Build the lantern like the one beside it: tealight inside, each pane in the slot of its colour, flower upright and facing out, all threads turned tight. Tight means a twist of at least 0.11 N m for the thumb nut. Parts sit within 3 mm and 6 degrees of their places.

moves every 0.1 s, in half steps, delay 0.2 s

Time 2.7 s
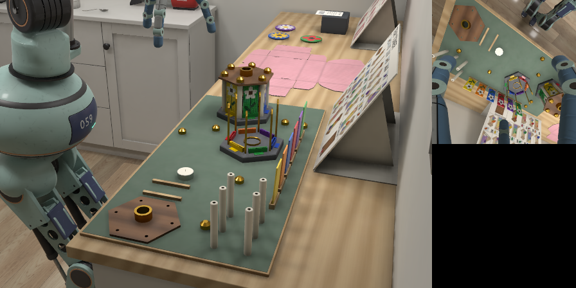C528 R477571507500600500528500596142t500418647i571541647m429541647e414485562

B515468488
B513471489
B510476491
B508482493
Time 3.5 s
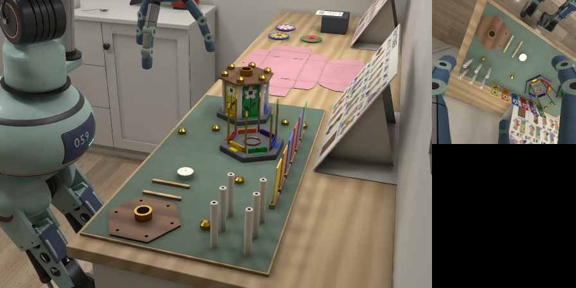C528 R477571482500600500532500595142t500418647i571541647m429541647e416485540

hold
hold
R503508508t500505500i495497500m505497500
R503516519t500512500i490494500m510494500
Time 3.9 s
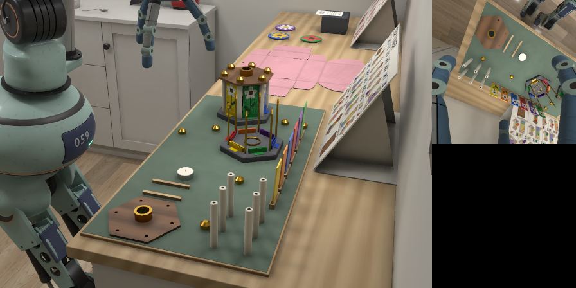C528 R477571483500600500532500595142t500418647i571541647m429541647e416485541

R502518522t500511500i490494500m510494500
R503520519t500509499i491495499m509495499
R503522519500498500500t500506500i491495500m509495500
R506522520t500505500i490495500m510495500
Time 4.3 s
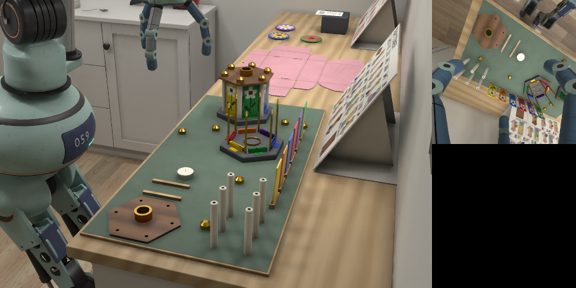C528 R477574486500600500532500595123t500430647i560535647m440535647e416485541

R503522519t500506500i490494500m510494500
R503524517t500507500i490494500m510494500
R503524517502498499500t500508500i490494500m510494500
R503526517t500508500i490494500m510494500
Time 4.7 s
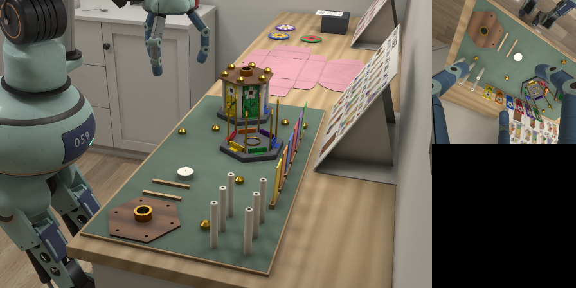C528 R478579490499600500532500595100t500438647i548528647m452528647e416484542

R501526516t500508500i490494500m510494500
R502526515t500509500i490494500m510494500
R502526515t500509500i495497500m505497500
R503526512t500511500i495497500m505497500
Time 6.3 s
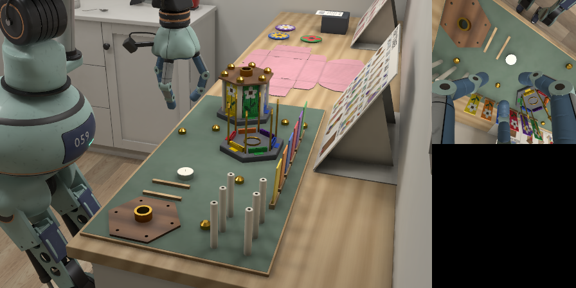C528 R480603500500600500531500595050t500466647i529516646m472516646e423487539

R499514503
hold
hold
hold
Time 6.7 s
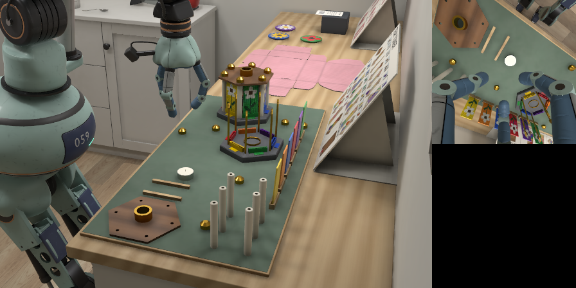C528 R480607501500600500531500595051t500466647i529516646m471516646e425488538

R502506506500502500500
R504516514500510500500
R507544522500536500500
R507572526500562500500
R506588520500576500500
R505594511500582500500
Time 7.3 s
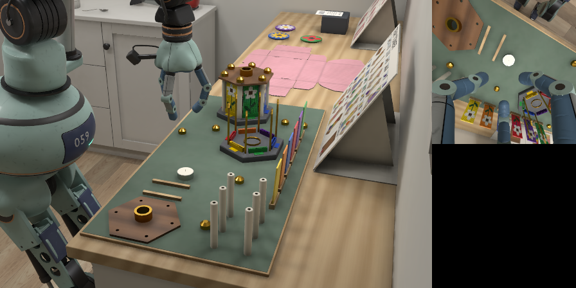C528 R481612504500600500542500591051t500466647i529516646m471516646e428489537

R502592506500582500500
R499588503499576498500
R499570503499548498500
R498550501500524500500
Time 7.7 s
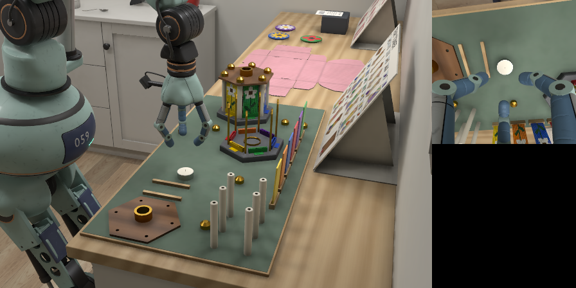C528 R482632507500600500586500551051t500466647i529516646m471516646e440497532

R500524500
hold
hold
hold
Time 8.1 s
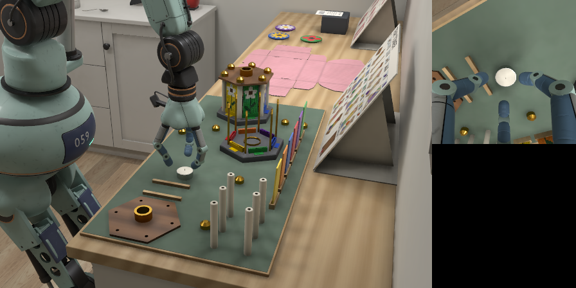C528 R482643507500600500596500530051t500466647i529516646m471516646e448503528

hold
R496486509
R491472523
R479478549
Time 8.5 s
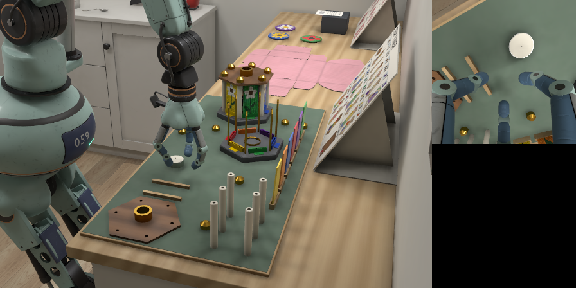C528 R482643507500600500595500530051t500466647i529516646m471516646e448503528

R473496566
R479514553
R489524528
R495520510
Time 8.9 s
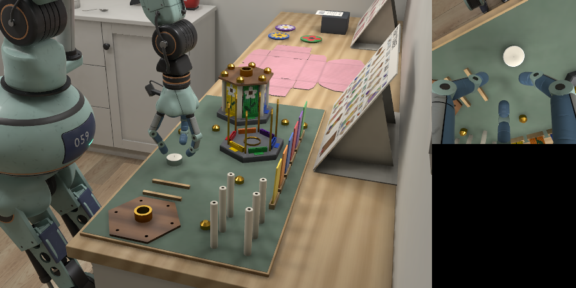C528 R478640517500600500595500530051t500466647i529516646m471516646e444499534

hold
hold
hold
R497492507
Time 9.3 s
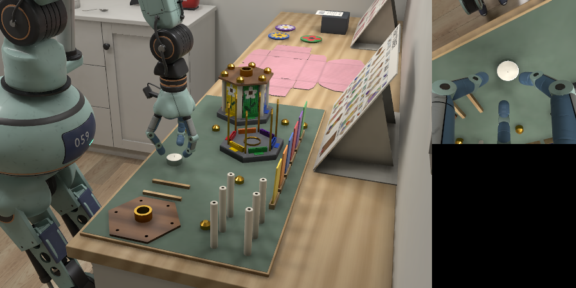C528 R477643521500600500595500530051t500466647i529516646m471516646e446500534

R494488516
R493496519
R492510514
R495510508
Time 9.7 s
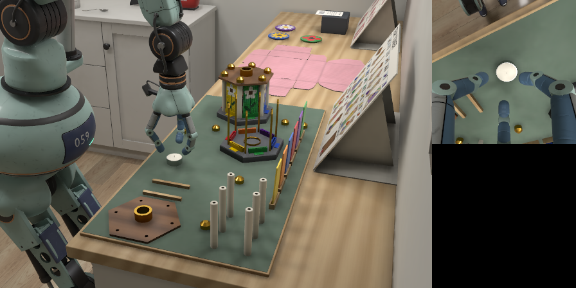C528 R476642522500600500595500530051t500466647i529516646m471516646e445499536

hold
hold
R503516501
R503534501
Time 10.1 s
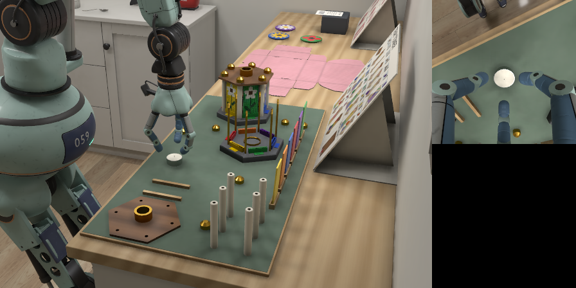C528 R475643524500600500595500530051t500466647i529516646m471516646e446499536

R502540499
R500532500
R498518501
R500506500
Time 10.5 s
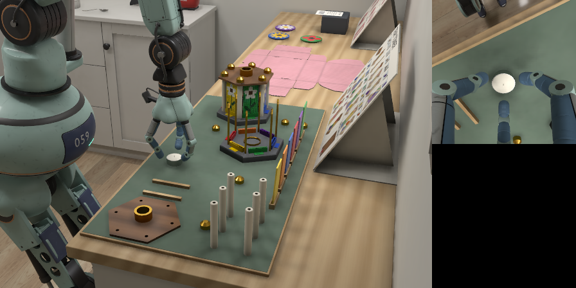C528 R475649524500600500595500530051t500466647i529516646m471516646e450503534

hold
R500500500t500505500i496498500m504498500
hold
Rt500505500
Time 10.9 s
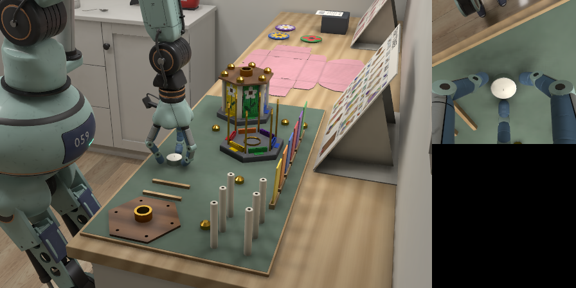C528 R475651524500600500595500530051t500466647i529516646m471516646e452505534

Rt500505500i496498500m504498500
Rt500505500
Rt500505500i496498500m504498500
Rt500505500i496498500m504498500
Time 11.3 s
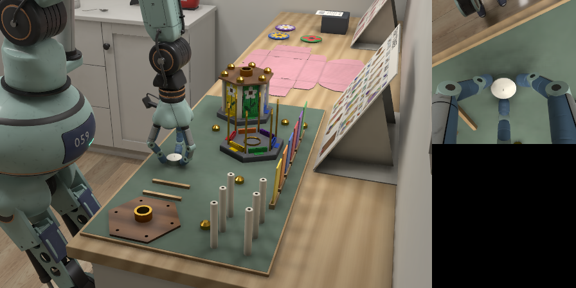C528 R475651524500600500595500530039t500473647i524514646m476514646e452505534

Rt500501500i499499500m501499500
Rt500504498i495497498m505497498
Rt500507497i491495496m509494496
Rt500509496i489494495m511493495
hold
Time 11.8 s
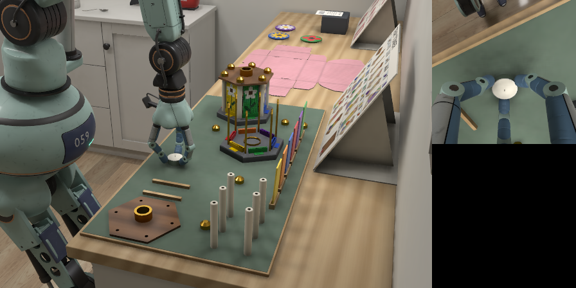C528 R475651524500600500595500530034t500476647i522513646m478513646e452505534

Rm510494496
Ri491494496
hold
R500496500
R500480500
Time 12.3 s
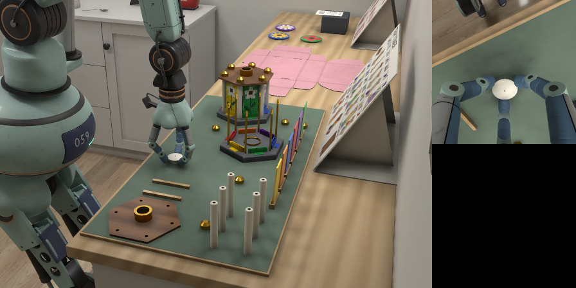C528 R475651524500600500595500530033t500477646i521513646m478513646e452505534

R501460502
R507432503500496500500
R516412506500492500500
R532408513500488500500
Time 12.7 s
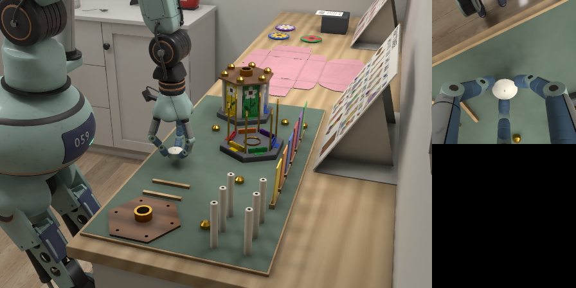C528 R475645524500600500595500530033t500477646i521513646m478513646e449502535

R545414519500486500500
R563424524500484500500
R576438530500484500500
R584454532501484502500
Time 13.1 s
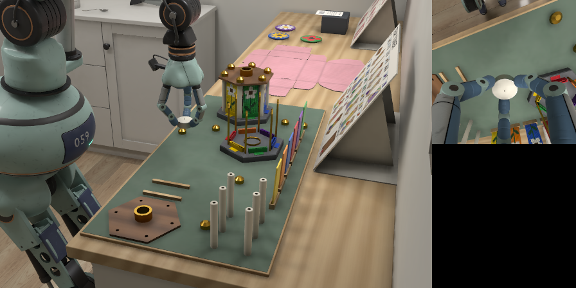C528 R483625528500600499592500539033t500477646i521513646m478513646e436492542

R591462535503484501500
R591472535502486499500
R592478537501486497500
R587502537500484500500
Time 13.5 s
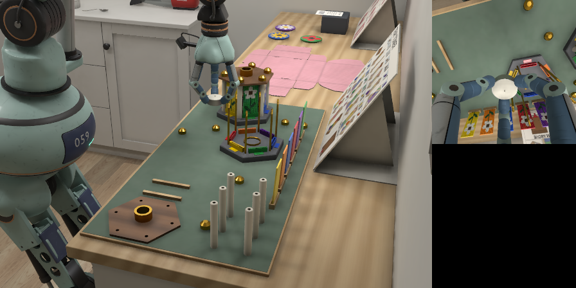C528 R502615535499600500587500550033t500477646i521513646m478513646e438493545

R580530532500484500500
R559562522502486499500
R535584514501486497500
R515592505501490497500
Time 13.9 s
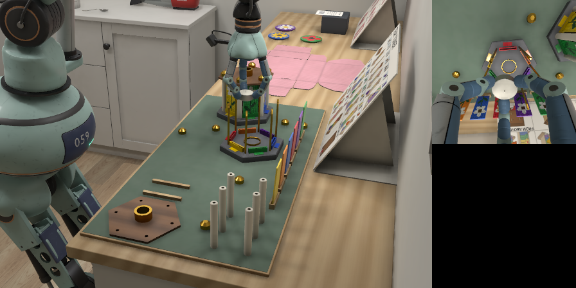C528 R520618542499600500580501559033t500477646i521513646m478513646e450500548

R504588502499494498500
R500570500499496498500
R499548498
R499522498
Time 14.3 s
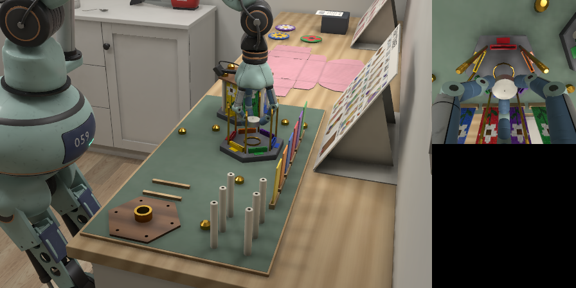C528 R523637543499600500576501565033t500477646i521513646m478513646e462511547

hold
R498500501
hold
R500500500
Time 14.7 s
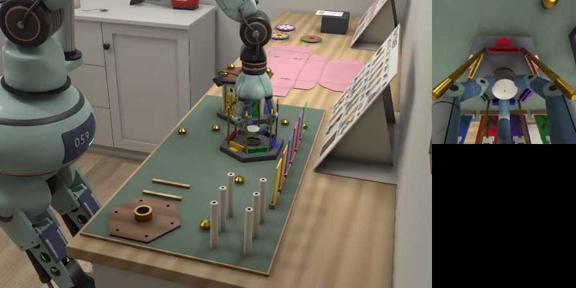C528 R523642543500600500576500565033t500477646i521513646m478513646e465514547

hold
R501506497
R501518497t500507497m511494495
R501526497501500497500
R502524499
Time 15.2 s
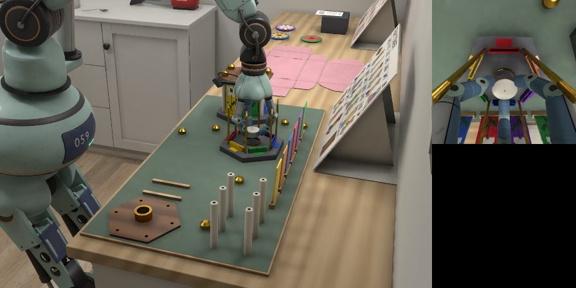C528 R523643543500600500576500565033t500477646i521513646m478513646e465514547

R499518498500500500500
hold
R500502500
hold
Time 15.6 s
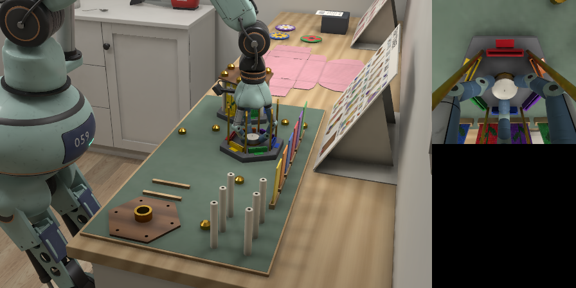C528 R523647543501600500576499565033t500477646i522512646m479513646e467517547

hold
Rt500504499i495497498m505497498
Rt500501500i499500500m501500500
Rt500498500i502501500m498501500
Rt500496500i504502500m497502500
Rt500495500i504502500m496502500
Ri502501500
Rt500497500i501501500
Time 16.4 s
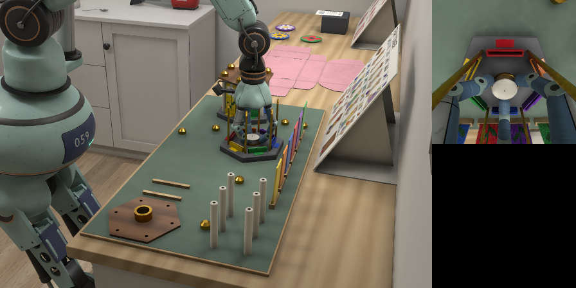C528 R523647543501600500576499565038t500474646i524513646m477514646e467517547

Rt500498500i501501500
R500486500m499500500
R500464500t500499500
R503436501
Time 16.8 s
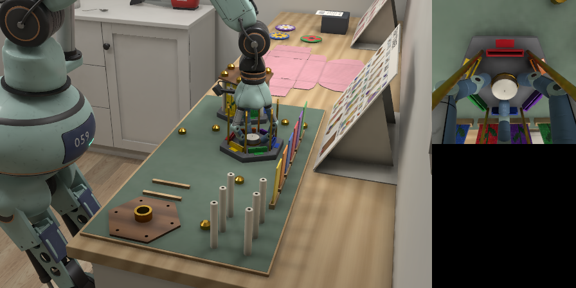C528 R523647543501600500576499565045t500469646i526515646m474516646e467517547

R504410500
R518394498t500512500i490495500m510494500
R535394499
R561416499t500511500i490494500m510494500
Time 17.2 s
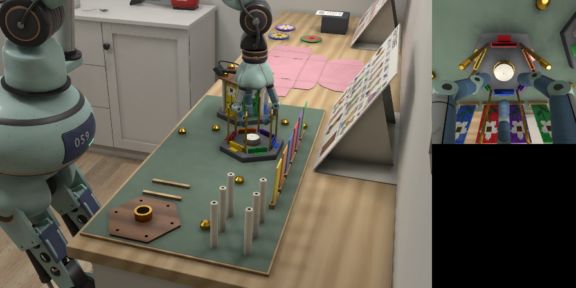C528 R524631542501600500576499565045t500469646i527515646m473515646e461510547

R588446497499498503500t500503499i497498499m504498499
R601480495t500506498i493495497m507496497
R597514496501500502500t500501500i499499500m502499500
R573534496t500504499i496497498m504497498
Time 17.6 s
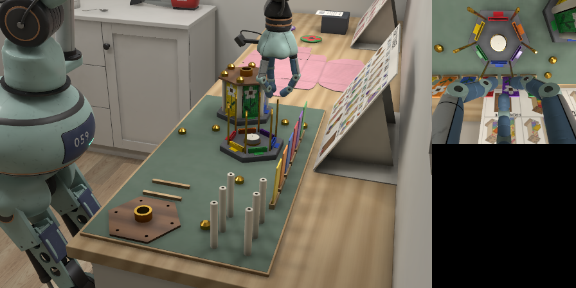C528 R539616542500600499575500566021t500482646i516510646m484509646e461510548

R538544497t500499501i501501502m499501502
R513536499t500501500i498499500m501499500
R503518501t500498501i503502501m498502501
Ri501501501m499501501
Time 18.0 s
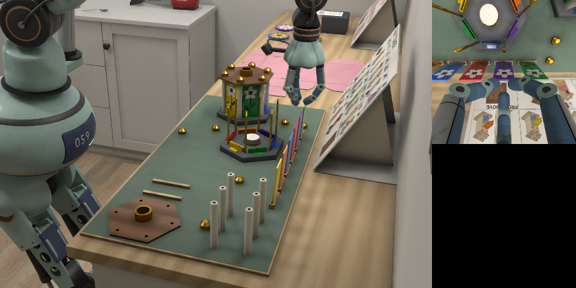C528 R551622541499600500576501565016t500484646i514508646m486508646e472524547

hold
hold
R502522499
R503544498500498500500
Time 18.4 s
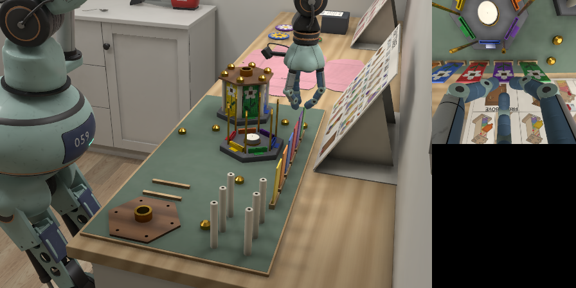C528 R552624541500600500576500565019t500483646i515509647m485509647e473525547

R499568498
R497578499
R496568500
R497548502
